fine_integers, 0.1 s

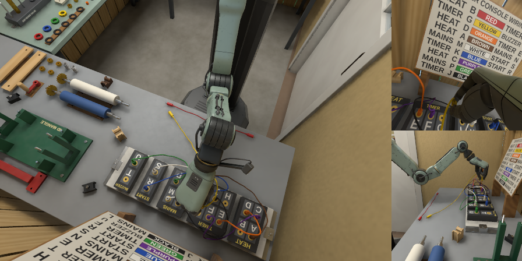R 739 254 192, 11 20 -97, 99 -15 8, 1, tips 18 42 149, 21 69 151, 8 54 76, -14 51 67. Base. Camera 789 249 852, -36 -19 -91, -50 86 2
73880,25413,19196,-22980,-19932,-3398,53,1829,4176,14899,2143,6855,15106,827,5423,7554,-1354,5144,6721,0,0,0

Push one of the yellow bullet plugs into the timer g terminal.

74924,25312,16971,-21877,-18936,-4623,0,2124,5952,14316,2443,4967,14406,823,5345,7607,-1352,5148,6712,11,0,-4
